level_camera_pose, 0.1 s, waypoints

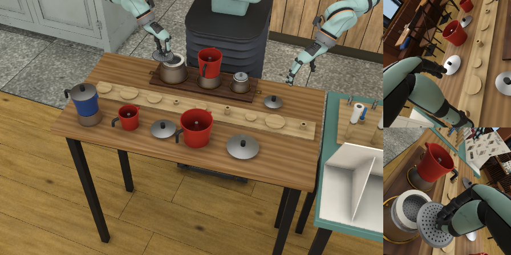R -108 857 1174, 0 100 -1, 81 0 -59, 3, tips 12 30 105, 18 46 106, 3 45 104. L 327 815 991, 0 100 0, 83 0 56, 81, tips 12 11 103, 18 -90 104, 3 -90 105. Base. Camera 1788, -1 73 69, 100 1 0
R473714543500600499581500441003t500500500i500500500m500500500 L582704498500600500583500556081t500500500i500500500m500500500 B500500500

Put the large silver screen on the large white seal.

R477713546500600500585500448000t502506498i500494498 L582704498500600500583500556080 B500499500
